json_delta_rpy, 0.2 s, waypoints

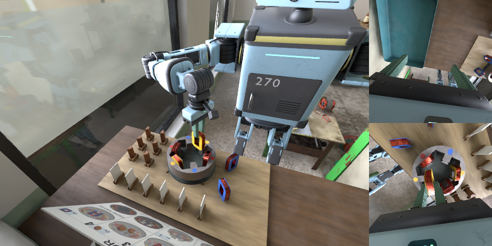R 384 -259 1040, 0 0 -100, 90 -43 0, 19. L 530 371 1229, 0 0 -100, 0 -100 0, 110. Base. Camera 840 -101 1474, -71 -33 -63, -39 92 -5

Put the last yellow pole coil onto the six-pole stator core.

{"right": {"position": {"x": -8.0, "y": -10.1, "z": -31.1}, "rotation": {"roll": 0.0, "pitch": 0.0, "yaw": -4.3}, "grip": 0.09}, "left": {"position": {"x": 0.2, "y": 0.4, "z": -0.1}}, "base": {"forward": 0.1, "left": 0.0, "turn_left": 0.0}}
